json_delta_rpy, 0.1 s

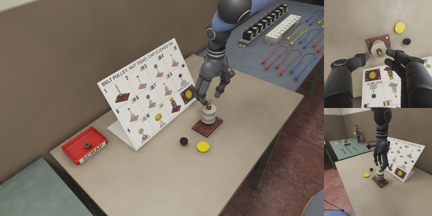R 589 -248 158, 1 0 -100, 35 94 1, 39, tips 0 -32 177, 15 30 178, -15 30 178. Base. Camera 276 385 743, 49 -55 -67, -78 -62 -7

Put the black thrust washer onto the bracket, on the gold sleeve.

{"arm": {"position": {"x": 1.7, "y": 12.2, "z": 7.2}}}
